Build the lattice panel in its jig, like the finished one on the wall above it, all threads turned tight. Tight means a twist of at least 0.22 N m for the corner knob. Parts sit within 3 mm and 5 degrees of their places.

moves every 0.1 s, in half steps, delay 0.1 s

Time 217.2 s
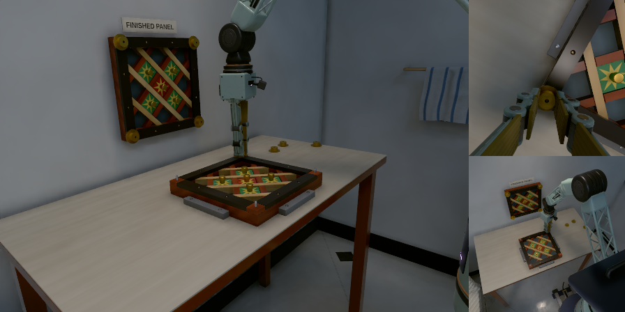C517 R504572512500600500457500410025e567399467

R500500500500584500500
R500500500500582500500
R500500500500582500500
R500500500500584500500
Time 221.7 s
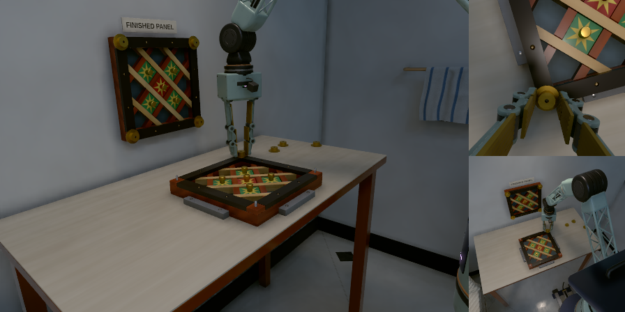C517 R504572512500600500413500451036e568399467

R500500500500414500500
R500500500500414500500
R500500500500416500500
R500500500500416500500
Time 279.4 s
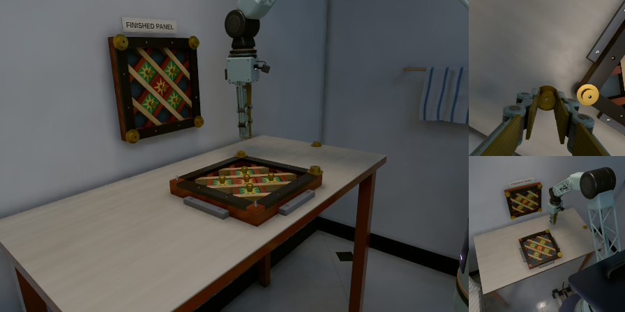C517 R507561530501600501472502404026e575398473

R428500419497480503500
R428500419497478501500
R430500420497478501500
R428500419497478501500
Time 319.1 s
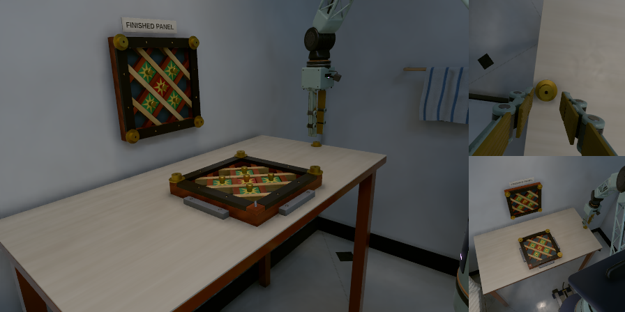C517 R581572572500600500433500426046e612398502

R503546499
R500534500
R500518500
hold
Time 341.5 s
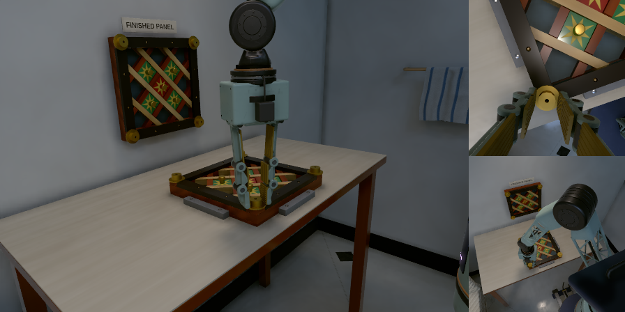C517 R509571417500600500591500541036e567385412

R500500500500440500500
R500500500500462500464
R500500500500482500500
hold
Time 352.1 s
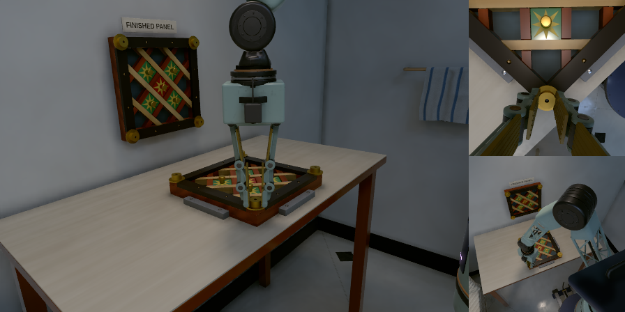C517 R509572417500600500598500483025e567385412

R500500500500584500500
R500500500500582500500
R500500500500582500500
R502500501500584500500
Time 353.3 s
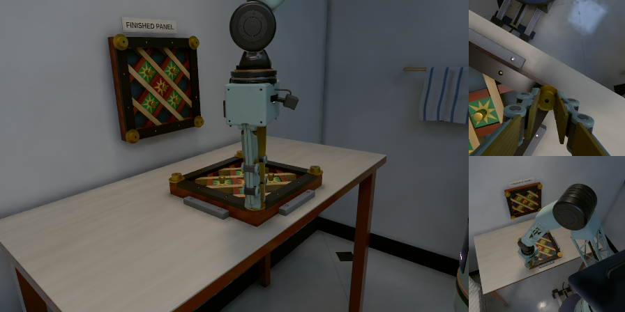C517 R509572417500600500458500409025e567385412

R500500500500584500500
R500500500500584500500
R500500500500584500500
R500500500500582500500
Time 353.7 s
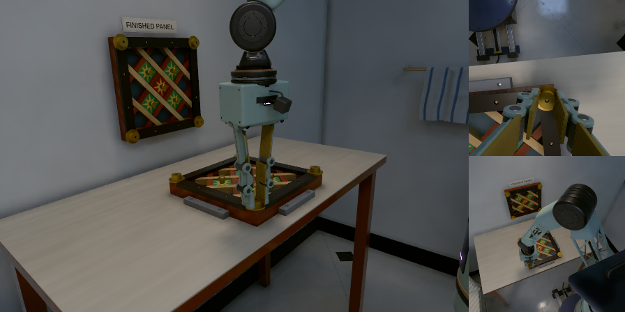C517 R509572417500600500414500450025e567385412

R500500500500582500500
R500500500500584500500
R500500500500584500500
R500500500500582500500
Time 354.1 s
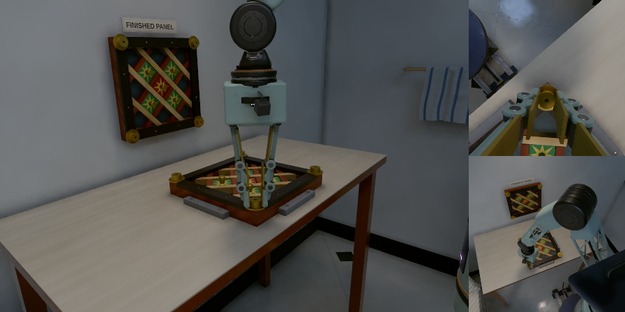C517 R509572417500600500400500508025e567385412

R500500500500584500500
R500500500500580500500
R500500500500566500500
R500500500500548500500
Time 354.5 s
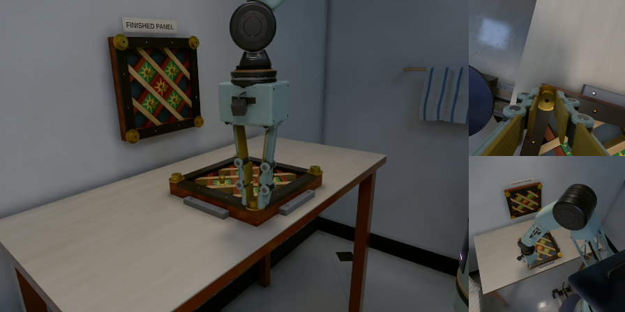C517 R509572417500600500420500560025e567385412

R500500500500528500500
hold
hold
R500500500500504500510
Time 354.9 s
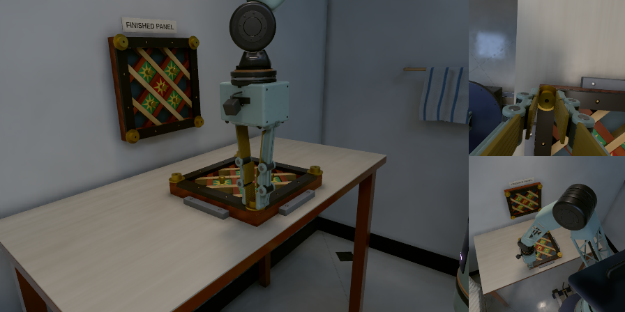C517 R509572417500600500430500571026e567385412

hold
hold
hold
R500500500500500500500
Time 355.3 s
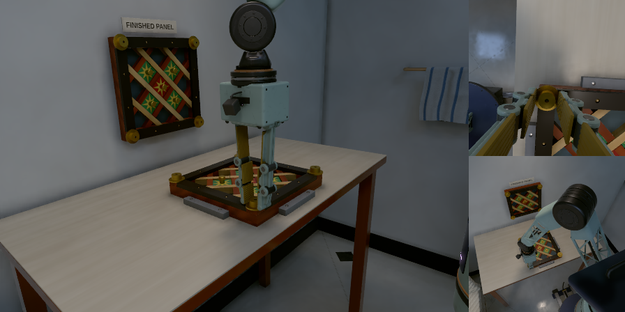C517 R509572417500600500431500572037e567385412

R500500500500490500500
R500500500500474500500
R500500500500474500500
R500500500500484500500
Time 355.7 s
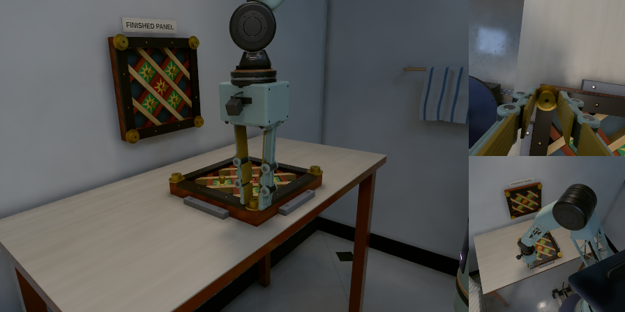C517 R509572417500600500423500564037e567385412

R500500500500492500500
hold
hold
R500500500500502500464
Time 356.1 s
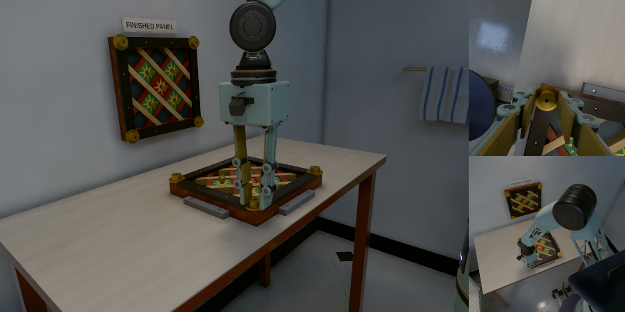C517 R509572417500600500420500560037e567385412

hold
hold
hold
hold
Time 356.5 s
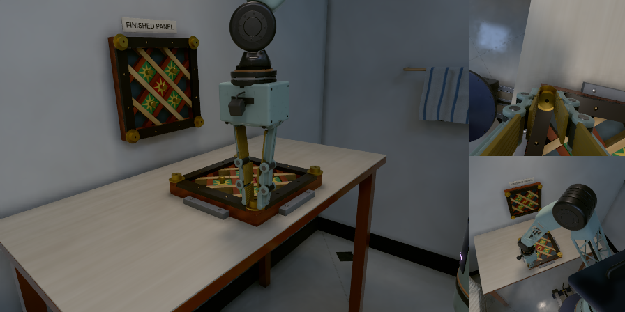C517 R509572417500600500420500560026e567385412

hold
hold
R500500500500510500500
R500500500500524500500
R500500500500536500500
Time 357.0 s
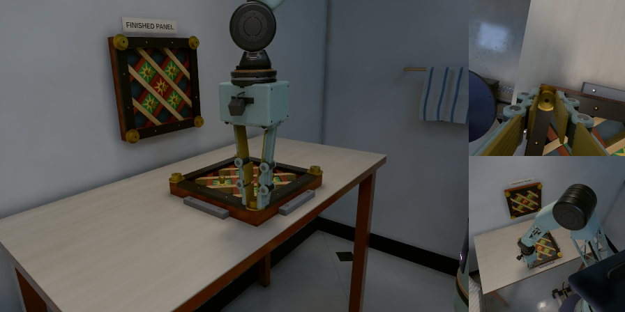C517 R509572417500600500421500562025e567385412

R500500500500540500500
R500500500500540500500
R500500500500540500500
R500500500500540500500
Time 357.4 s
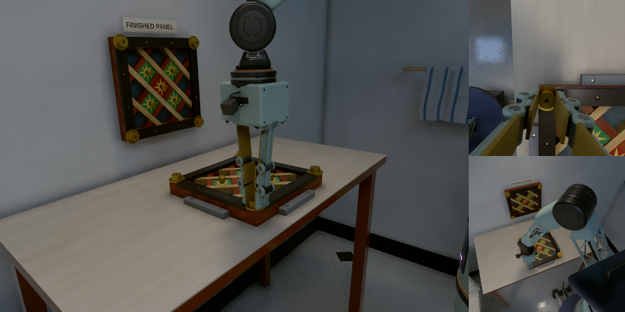C517 R509572417500600500438500579026e567385412

R500500500500538500500
R500500500500534500500
R500500500500528500500
R500500500500520500500
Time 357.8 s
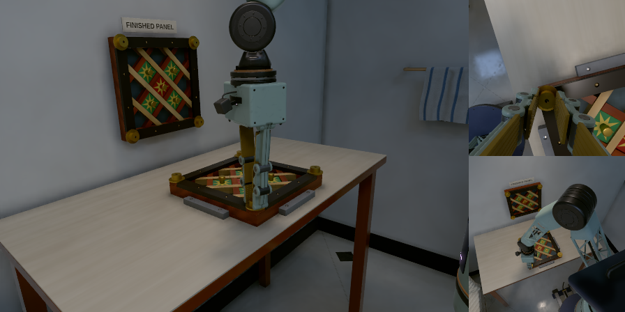C517 R509572417500600500460500592027e567385412

hold
hold
R500500500500500500511
hold
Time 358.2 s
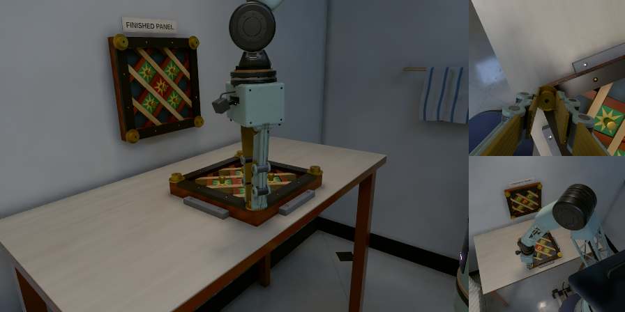C517 R509572417500600500468500595027e567385412

hold
hold
hold
hold
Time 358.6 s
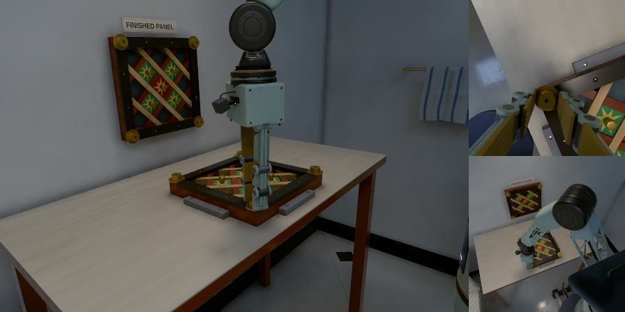C517 R509572417500600500468500595038e567385412

R500476500
R501452503500496500500
R503424512500482500500
R505420524500466500540
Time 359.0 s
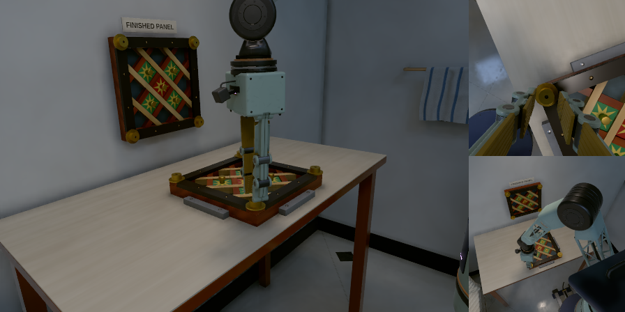C517 R509565417500600500466500594038e571382411

R508426538500446500540
R508446547500432500540
R508458551501426498540
R510460552501424498540
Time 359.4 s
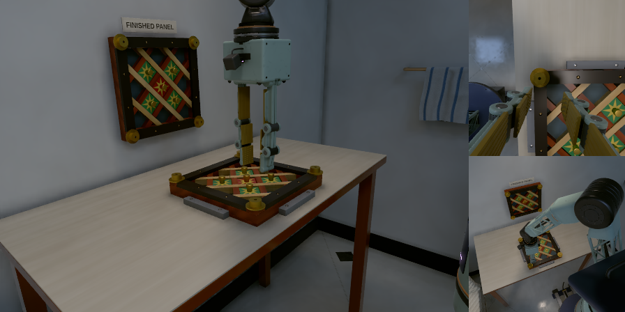C517 R510552424499600500436499577051e584375414

R510460552501424498540
R510462552503426499540
R509462550503426499540
R509462550503426499532
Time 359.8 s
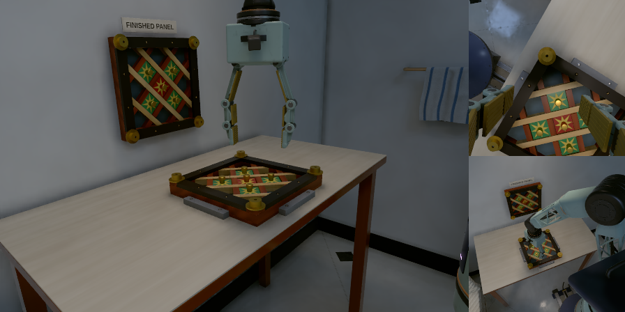C517 R512544434499600499405500532108e591372418

R511462550503426499500
R510462552503426499500
R510460552503426499500
R509460550503428499500
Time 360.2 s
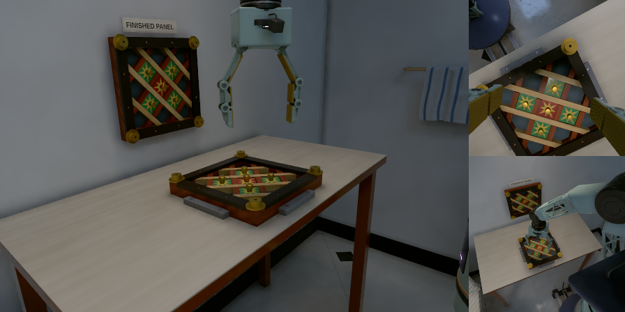C517 R515535446499600499404499472140e597370421

R510466543503436499500
R507476534503452499500
R504486521503470499500
hold
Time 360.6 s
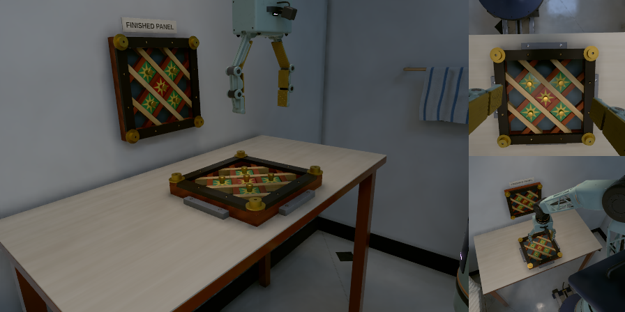C517 R516528455499600499424499435140e602369424

hold
R498500499501500498500
hold
hold
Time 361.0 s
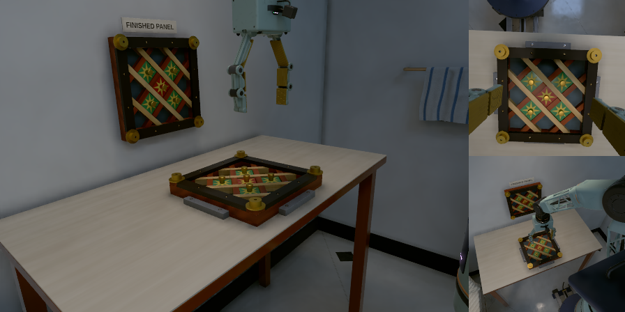C517 R517528455500600500426500433140e602369424

hold
R500500500
hold
hold
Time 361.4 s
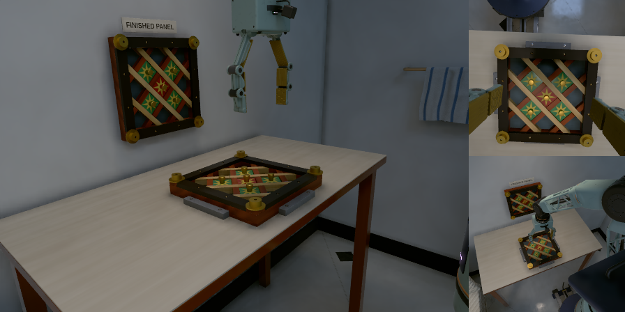C517 R516528455500600500426500433140e602369424

hold
hold
hold
hold
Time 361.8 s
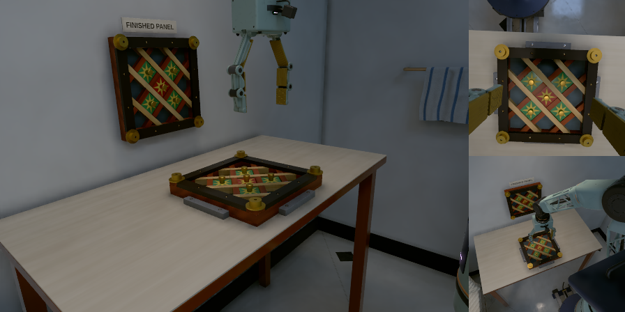C517 R516528455500600500426500433140e602369424

done
